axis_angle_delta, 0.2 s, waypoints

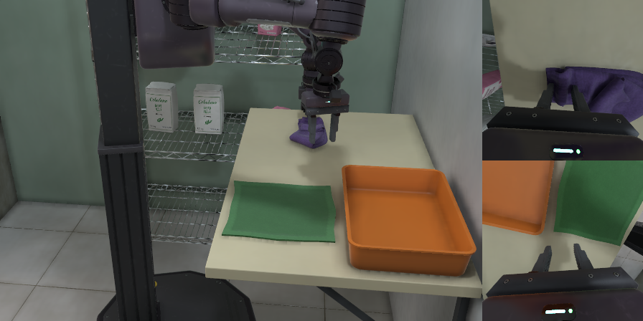R 401 -134 932, 0 0 -100, -100 -3 0, 44. L 504 297 797, 0 1 -100, -23 -97 -1, 35. Base. Camera -33 -1387 1531, 16 88 -45, 98 -17 0

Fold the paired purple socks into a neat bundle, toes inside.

right position: 0.0 0.0 0.0; rotation: 0.99 0.08 -0.09 0.1
left position: -0.3 -0.5 -0.3; rotation: -0.96 0.28 0.00 0.5; gripper: 2.5
base: 0.0 0.0 0.0
